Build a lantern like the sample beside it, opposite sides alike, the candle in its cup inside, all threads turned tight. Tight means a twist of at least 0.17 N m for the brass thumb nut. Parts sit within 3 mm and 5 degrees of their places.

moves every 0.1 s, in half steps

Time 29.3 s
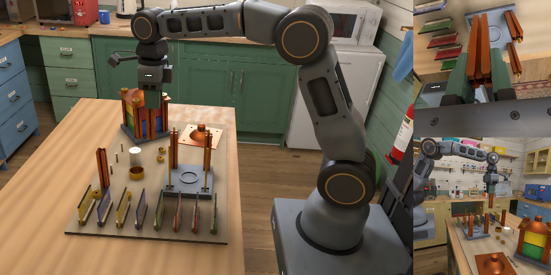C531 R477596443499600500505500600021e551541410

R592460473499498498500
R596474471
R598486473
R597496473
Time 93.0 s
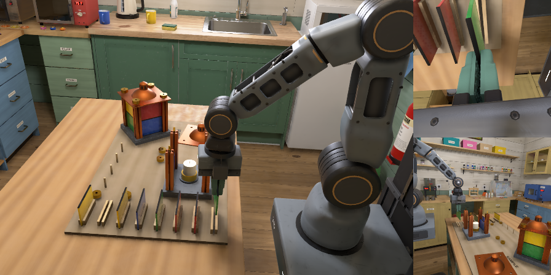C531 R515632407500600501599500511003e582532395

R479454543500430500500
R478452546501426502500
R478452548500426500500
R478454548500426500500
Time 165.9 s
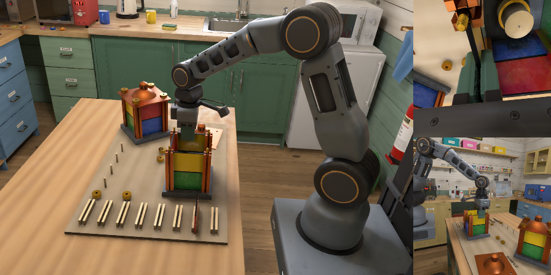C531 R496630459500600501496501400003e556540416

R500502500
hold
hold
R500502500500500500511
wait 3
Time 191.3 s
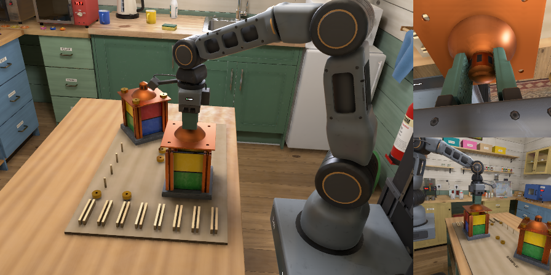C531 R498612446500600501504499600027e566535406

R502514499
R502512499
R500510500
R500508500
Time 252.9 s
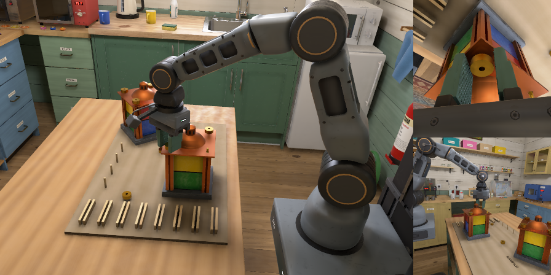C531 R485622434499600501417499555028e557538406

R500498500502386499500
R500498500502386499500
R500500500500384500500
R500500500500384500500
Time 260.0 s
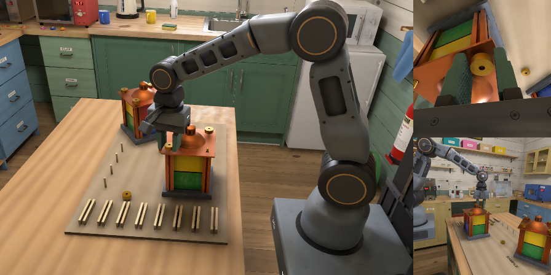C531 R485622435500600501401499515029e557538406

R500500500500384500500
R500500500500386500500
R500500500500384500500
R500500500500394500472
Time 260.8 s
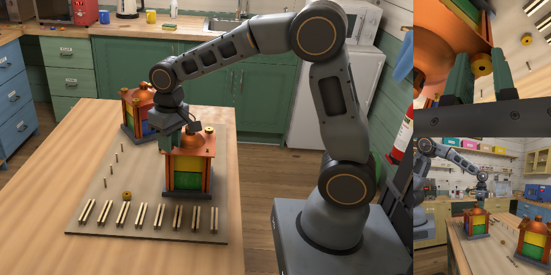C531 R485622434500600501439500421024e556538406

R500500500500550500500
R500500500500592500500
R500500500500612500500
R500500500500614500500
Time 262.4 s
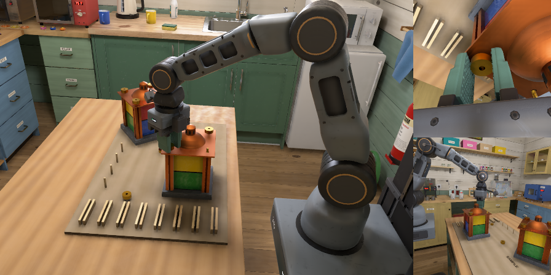C531 R485622434500600501575500566024e556538406

R498500501500614500500
R498500501500616500500
R501500502500616500500
R501500502500616500500
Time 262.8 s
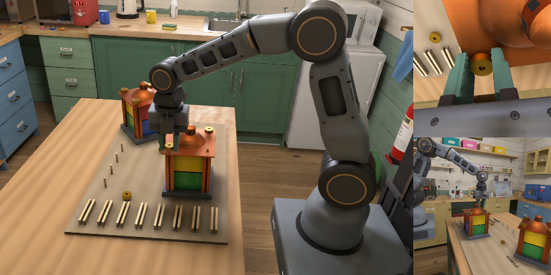C531 R485622434500600501599500485024e556538406

R501500502500616500500
R501500502500616500500
R500500500500618500500
R500500500500616500500
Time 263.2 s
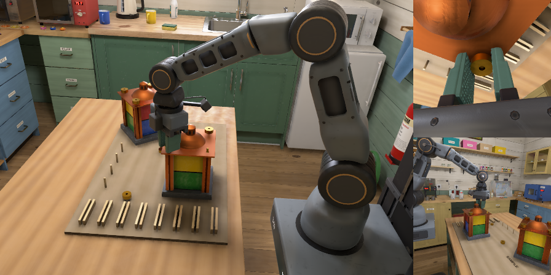C531 R485622434500600501551501414024e556538406

R500500500500616500500
R500500500500606500500
R500500500500566500500
R500500500500524500500
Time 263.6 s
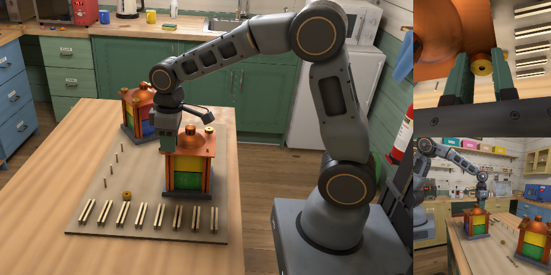C531 R485622434500600501492501400024e556538406

hold
hold
R500500500500500500510
R500500500500500500504
hold
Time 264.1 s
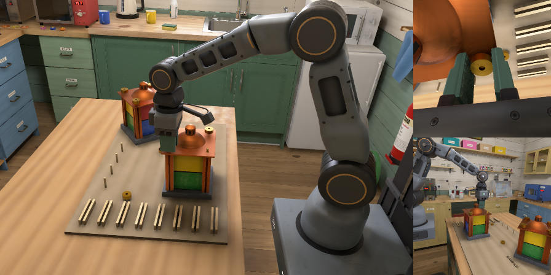C531 R485622434500600501491501400029e556538406

hold
R500500500500492500500
R500498500500450500500
R500498500500408500500
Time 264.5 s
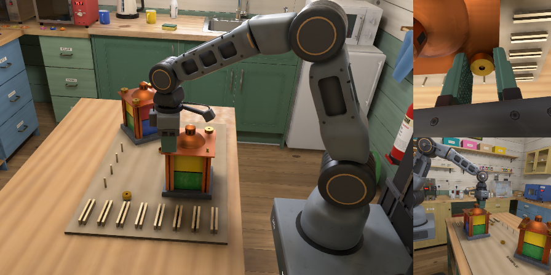C531 R485622434500600501517501401028e556538406

R501498502500390500500
R501498502500386500500
R500500500500384500500
R500500500500384500500
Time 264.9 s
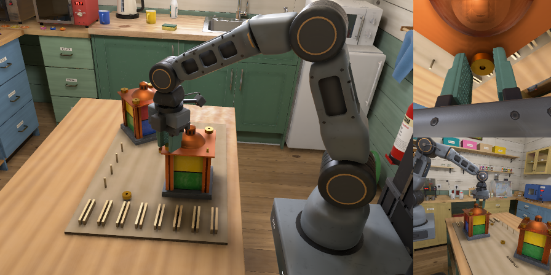C531 R485622434500600501586501450028e556538406

R500500500500384500500
R500500500500386500500
R500500500500384500500
R500500500500384500500
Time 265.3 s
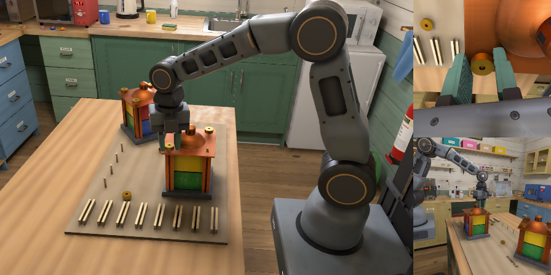C531 R485622435500600501594500535028e556538406

R500500500500382500500
R500500500500386500500
R500500500500384500500
R500500500500384500500
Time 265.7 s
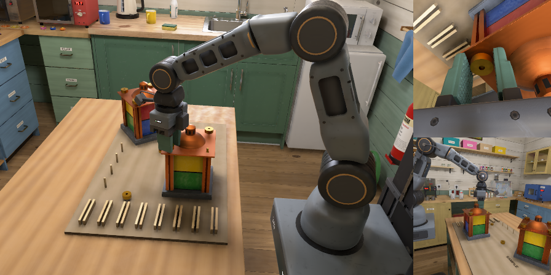C531 R485622435499600501533499594028e557538406

R500500500500386500500
R500500500500386500500
R500500500500384500500
R500500500502384499500
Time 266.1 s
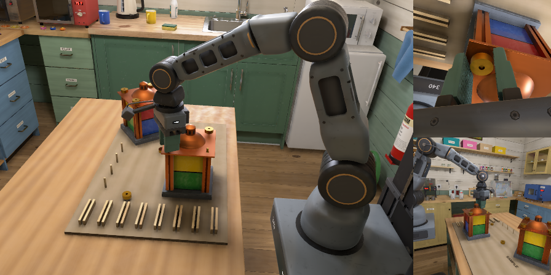C531 R485622435500600501448499586028e556538406

R500500500502384499500
R500500500500384500500
R500500500500384500500
R500500500500386500500
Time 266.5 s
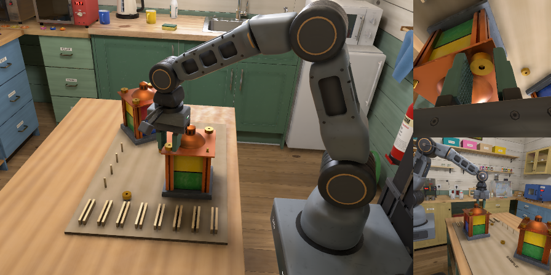C531 R485622435500600501401500515028e556538406

R500500500500384500500
R500502500500384500500
R500504500500386500500
R500504500500394500472
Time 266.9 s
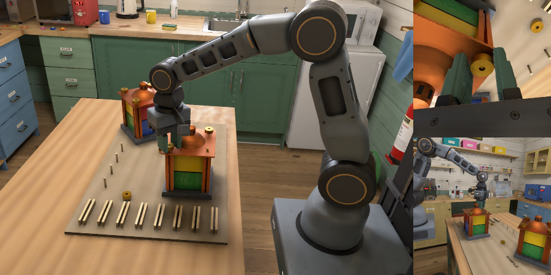C531 R485622434500600501425500434028e556538406

R500502500500434500500
R500500500500476500500
R500500500
hold
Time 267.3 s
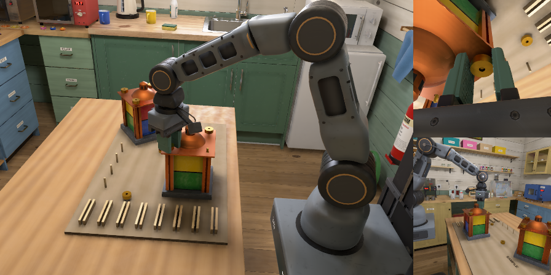C531 R485623434500600501440501420024e556538406

hold
R500500500500508500500
R500500500500548500500
R500500500500590500500
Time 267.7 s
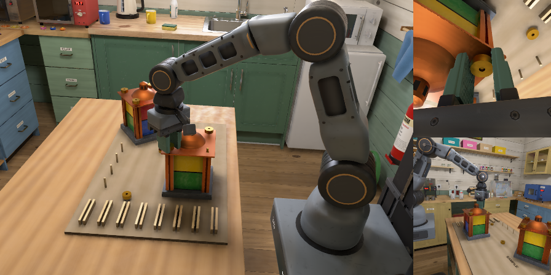C531 R485623434500600501422500438024e556538406

R500500500500608500500
R500500500500612500500
R500500500500610500500
R500500500500610500500
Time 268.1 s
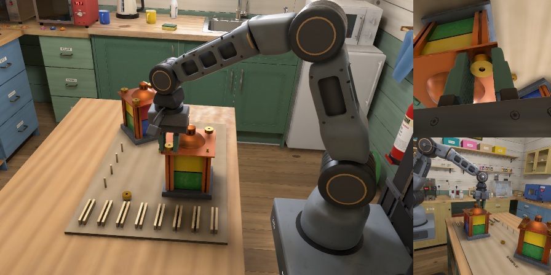C531 R485623434500600501401500517024e556538406

R500500500500614500500
R500500500500608500500
R500500500500578500500
R500500500500548500500
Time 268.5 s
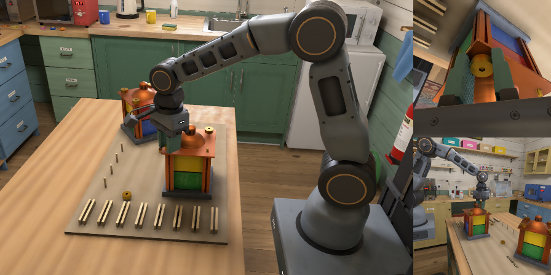C531 R485623434500600501434499575024e556538406

R500500500500534500500
R500500500500532500500
R500500500500532500500
R500500500500532500500
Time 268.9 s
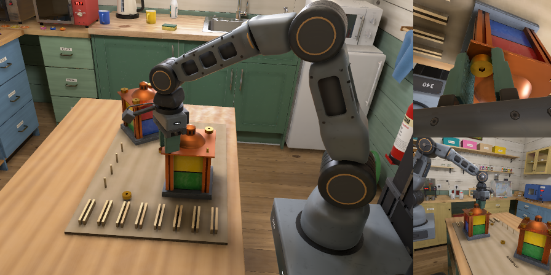C531 R485623434500600501455499589024e556538406

R500500500500532500500
R500500500500532500500
R500500500500532500500
R500500500500532500500
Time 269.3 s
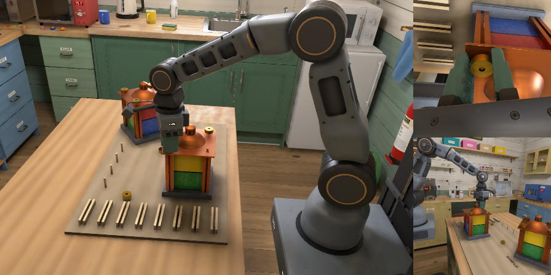C531 R485623434500600501477499597024e556538406

R498500501500532500500
R498500501500530500500
R500500500500520500500
hold
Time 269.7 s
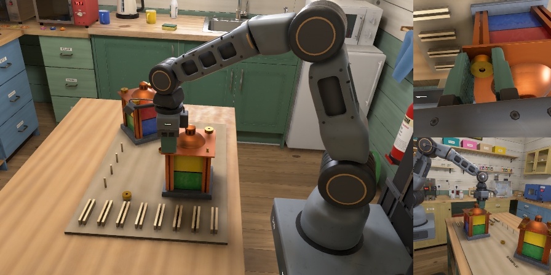C531 R485623434500600501495499600024e556538406

hold
R500500500500516500500
R500500500500532500500
R500500500500536500500
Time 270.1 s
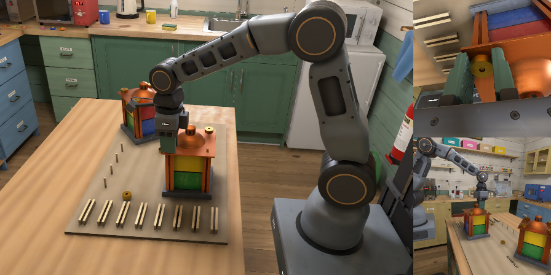C531 R485623434500600501510499600024e556538406

R500500500500534500500
R500500500500522500500
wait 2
R500500500500500500510
R500500500500500500505
hold
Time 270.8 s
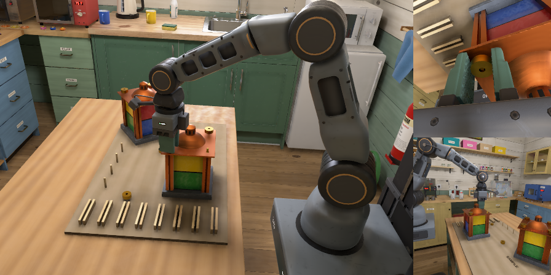C531 R485623434500600501522499597023e556538406

hold
hold
hold
hold
hold
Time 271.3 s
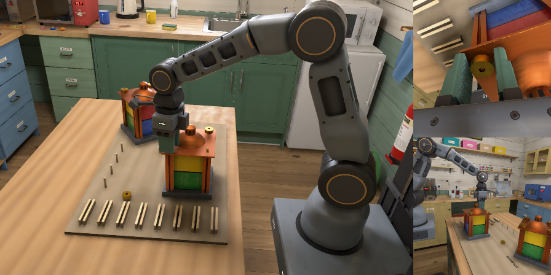C531 R485623434500600501522499597028e556538406

R498474507500500500509
R496450518
R490454550500494500500
R482472584500488500500
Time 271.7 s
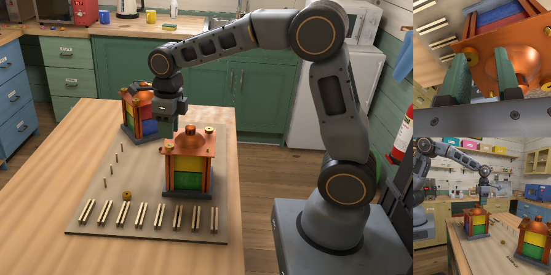C531 R483614442500600501519499598034e557538407

R478484603500488500500
R479488605500488500500
R477490605500486500500
R476496603500486500500
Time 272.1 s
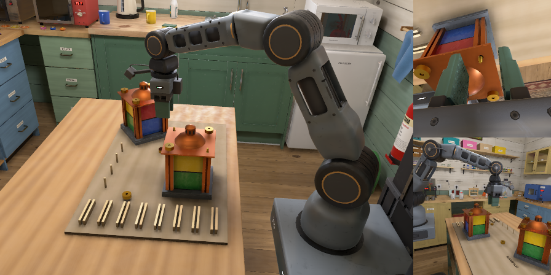C531 R478611465500600500509500600037e548545418

R477512601503486501500
R482534589503486501500
R487566561500486500500
R493594534500486500500
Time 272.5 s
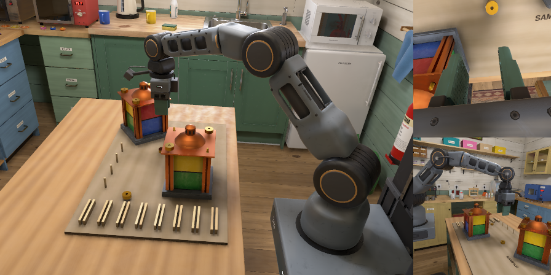C531 R475622482500600500499500600037e540556430

R496604518503488501500
R496604514503488501500
R496602514500488500500
R498592513500488500500
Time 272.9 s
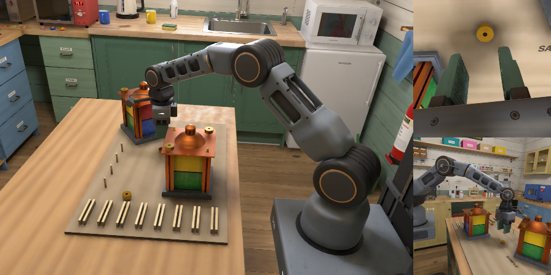C531 R474644485500600500489500599037e536564435

R499568509500492500500
R500540506500496500500
R499518503
hold
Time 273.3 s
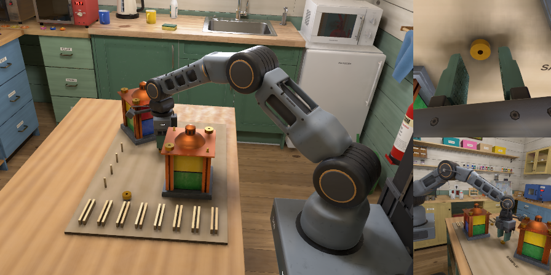C531 R474652487500600500486500599037e533569437

R500500500
R500500500
R500502500
R499516498
R499530496
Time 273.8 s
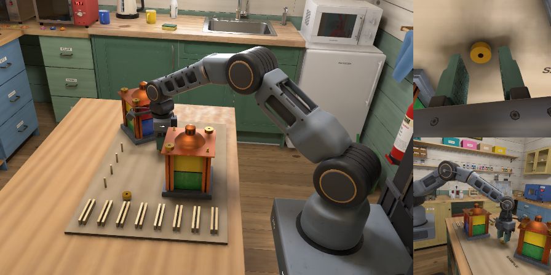C531 R474654487500600501486500599037e533570438

R499534496
R500528500
R500516500
hold
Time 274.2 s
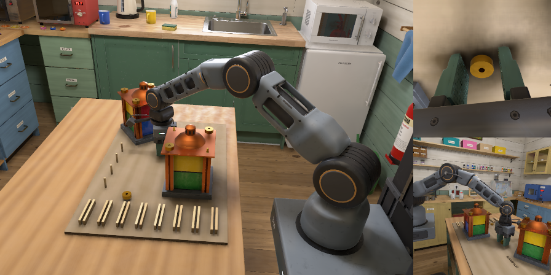C531 R473660486500600500486500599037e532572438

R500500500
R500500500500500500463
hold
hold
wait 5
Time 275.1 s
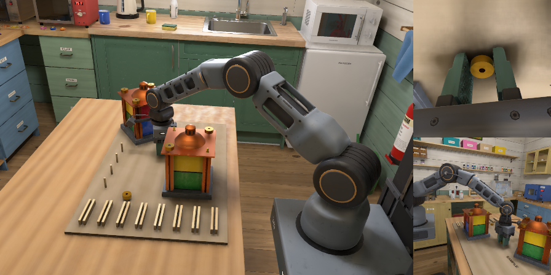C531 R473660486500600500486500599024e532572438

hold
hold
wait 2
R500476500
R501452497500494500500
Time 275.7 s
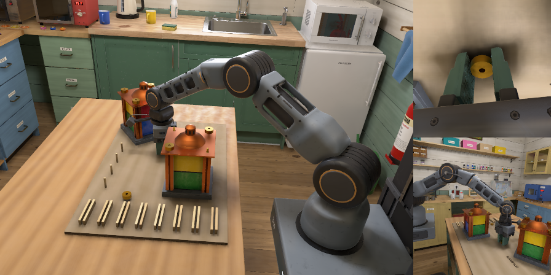C531 R473658486500600500486500599023e532571438

R505440490500472500500
R507440485500450500500
R510440480500436500500
R511440475500428500500
